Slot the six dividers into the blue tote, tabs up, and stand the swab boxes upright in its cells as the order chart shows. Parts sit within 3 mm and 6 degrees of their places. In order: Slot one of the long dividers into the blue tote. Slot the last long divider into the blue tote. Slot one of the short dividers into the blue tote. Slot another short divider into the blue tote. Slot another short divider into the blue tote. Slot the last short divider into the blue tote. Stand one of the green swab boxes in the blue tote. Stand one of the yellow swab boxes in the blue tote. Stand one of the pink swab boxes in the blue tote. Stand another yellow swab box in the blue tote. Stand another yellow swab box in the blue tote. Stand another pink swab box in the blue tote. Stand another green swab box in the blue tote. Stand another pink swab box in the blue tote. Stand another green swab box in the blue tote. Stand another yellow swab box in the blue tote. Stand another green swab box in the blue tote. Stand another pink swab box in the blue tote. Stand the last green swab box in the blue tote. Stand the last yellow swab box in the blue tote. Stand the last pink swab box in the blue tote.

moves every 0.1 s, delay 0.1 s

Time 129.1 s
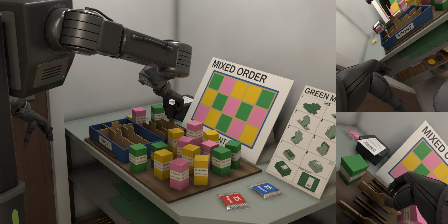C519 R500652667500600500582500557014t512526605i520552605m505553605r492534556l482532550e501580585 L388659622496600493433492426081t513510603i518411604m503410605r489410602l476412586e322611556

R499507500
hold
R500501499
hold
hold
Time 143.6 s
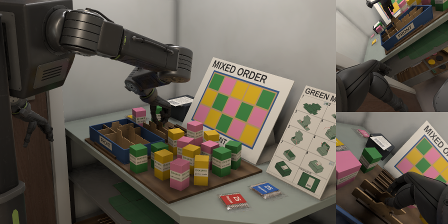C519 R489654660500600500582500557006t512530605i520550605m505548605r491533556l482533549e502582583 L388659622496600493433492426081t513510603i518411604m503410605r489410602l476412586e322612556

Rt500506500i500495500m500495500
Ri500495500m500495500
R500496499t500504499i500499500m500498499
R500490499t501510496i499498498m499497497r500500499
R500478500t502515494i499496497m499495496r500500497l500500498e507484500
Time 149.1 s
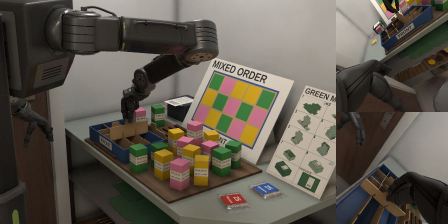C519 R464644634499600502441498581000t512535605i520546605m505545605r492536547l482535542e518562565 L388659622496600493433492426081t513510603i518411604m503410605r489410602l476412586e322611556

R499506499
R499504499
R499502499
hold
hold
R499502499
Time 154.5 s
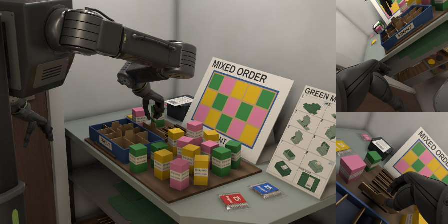C519 R484650655499600500582501557014t513526604i519552605m505553605r492534555l482533550e504579583 L388659622496600493433492426081t513510603i518411604m503410605r489410602l476412586e322612556

hold
hold
hold
R499504499
R499508500e498498504
R499511500500500499500e496498506
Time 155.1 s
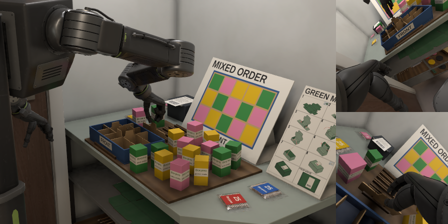C519 R484651656499600500582501557014t513526604i519552605m505553605r492534555l482533550e504579583 L388659622496600493433492426081t513510603i518411604m503410605r489410602l476412586e322611556

R499510500e496497507
Re497499504
hold
hold
hold
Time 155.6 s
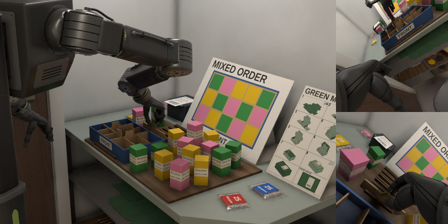C519 R484654656500600500582500557014t513526604i519552605m505553605r492534555l482533550e503578585 L388659622496600493433492426081t513510603i518411604m503410605r489410602l476412586e322611556

Rt500502500i500498500m500497500
Rt500504500i500496500m500495500
Rt500504500i500496500m500495500
Rt500504500i500495500m500495500
Rt500504500i500495500m500495500
Rt500504500i500495500m500495500
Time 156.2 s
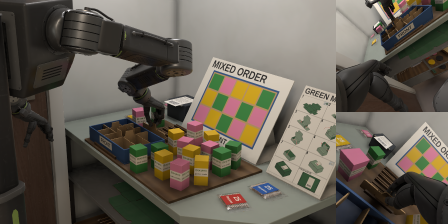C519 R484654656500600500582500557003t513531604i520547605m505546605r492534555l482533550e503578585 L388659622496600493433492426081t513510603i518411604m503410605r489410602l476412586e322611556

Rt500504500i500495500m500496500
Rt500502499i500499499m500499499
Rt500507497i499498498m499497497r500500499l500500499
Rt501511496i499496498m499495497r500500497l501500498
Rt501512495i499495498
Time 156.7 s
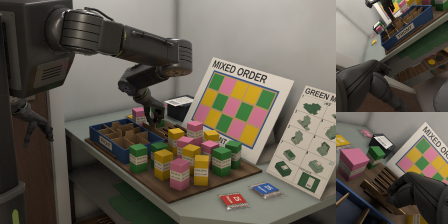C519 R484654656500600500582500557000t513533604i520544605m505544605r492534554l482533549e503578585 L388659622496600493433492426081t513510603i518411604m503410605r489410602l476412586e322611556

R500493500t501511496l501500498e501491504
R500484500m500494497r500500498l500500498e503481506
R500470500r500500498l500500498e507470505
R499459499r499500498l500500498e509467502
R499457499500496501500e511469497
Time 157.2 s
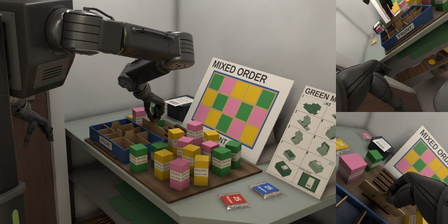C519 R484644656500600500582500557000t513533604i520544605m505544605r492534550l482533546e505570586 L388659622496600493433492426081t513510603i518411604m503410605r489410602l476412586e322612556

R499461499500492501500r500500498l500501498
R500468499501485501500
R500473498501480500500
R499477496501477500500r500501498l500501499
R498481494501476501500
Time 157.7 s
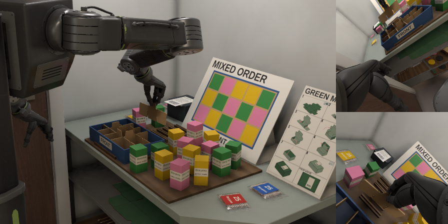C519 R484633656500600501569499573000t513533604i520544605m505544605r492534548l482534544e510561581 L388659622496600493433492426081t513510603i518411604m503410605r489410602l476412586e322611556

R496486490501476501500e515485478
R495490486501475501500
R493495482501475501500
R492498479501475501500i499495498r499501499l500501499
R491500477502476501500
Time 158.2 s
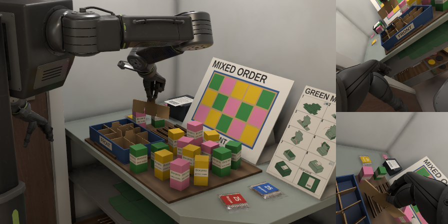C519 R481629650498600502539499592000t513533604i520544605m505544605r492535547l482535543e516557571 L388659622496600493433492426081t513510603i518411604m503410605r489410602l476412586e322612556

R491500477502476501500
R491500477501476501500
R491500477501475501500e508490478
R491501477501475501500
R491501477501475501500
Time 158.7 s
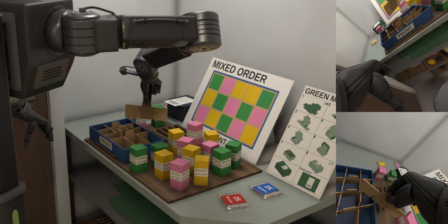C519 R478629641496600503505497600000t513533604i520544605m505544605r491536547l481535543e520554561 L388659622496600493433492426081t513510603i518411604m503410605r489410602l476412586e322612556

R491501477501476501500
R491500477501476500500
R491500477501476500500e503490486
R491500478501476500500e503490487
R490501478501475501500e502493489
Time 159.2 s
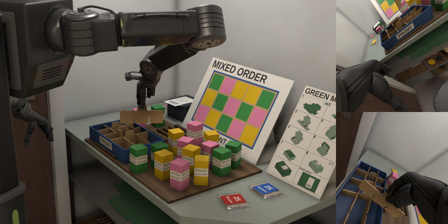C519 R474630631495600503470495595000t513533604i520544605m505544605r491536547l481535543e521551555 L388659622496600493433492426081t513510603i518411604m503410605r489410602l476412586e322612556

R491503479501476501500e501492493
R492508482501479501500e501496496
R494513485501484500500e500501500
R495520490500490500500e500513502
R497525494e500521501 Le500500500
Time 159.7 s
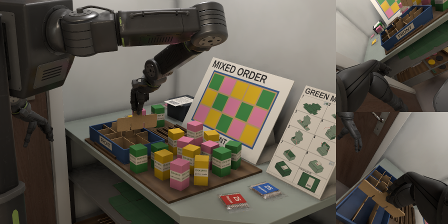C519 R471635624493600503445494583000t513533604i520544605m505544605r491536547l481535543e522550553 L388659622496600493433492426081t513510603i518411604m503410605r489410602l476412586e322612556

R498520497e500518501
R499511498500499500500t502510496i498494498e500510500
R499503499e500503500
Re500502499
hold
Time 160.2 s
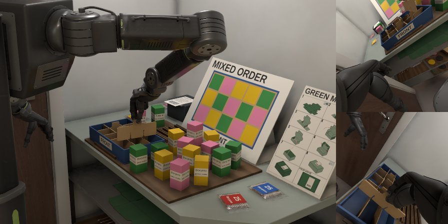C519 R471639624493600503444494582000t513533604i519544605m505544605r491536547l481535543e522555553 L388659622496600493433492426081t513510603i518411604m503410605r489410602l476412586e322612556

hold
hold
R498500500501498501500
R498501501502496502500e499501503
R498502502
R499504501
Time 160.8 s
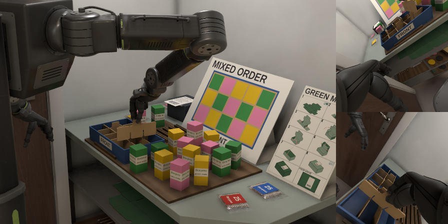C519 R471639624491600503442492581000t513533604i519544605m505544605r491536547l481535543e522555554 L388659622496600493433492426081t513510603i518411604m503410605r489410602l476412586e322611556

R499505500e500509498
R499506499e500512496
R499504499e501511493
R499503499501500500500e500508496
R500501500e500507496
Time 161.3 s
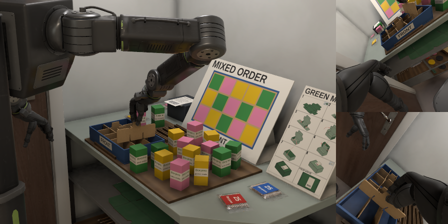C519 R471641624491599504441491580000t513533604i519544605m505544605r491536547l481535543e522559552 L388659622496600493433492426081t513510603i518411604m503410605r489410602l476412586e322612556

R501500501e500505497
Re500506496
R500500499501500499500
R498501498502500497500
R496503497502500496500
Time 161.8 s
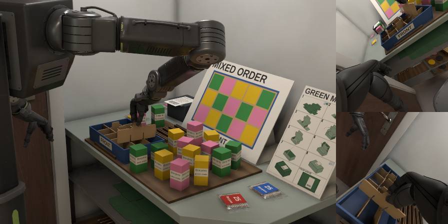C519 R471642625491599505441491580000t513533604i519544605m505544605r491536547l481535543e522561551 L388659622496600493433492426081t513510603i518411604m503410605r489410602l476412586e322612556

R496504498502500497500
R497505498
R498506499
R499506499
hold
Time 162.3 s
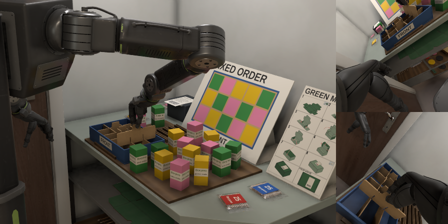C519 R470644624494600507441491580000t513533604i519544605m505544605r491536547l481535543e521564550 L388659622496600493433492426081t513510603i518411604m503410605r489410602l476412586e322612556

hold
R499500500
hold
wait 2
R499502499500500499500
R499505499
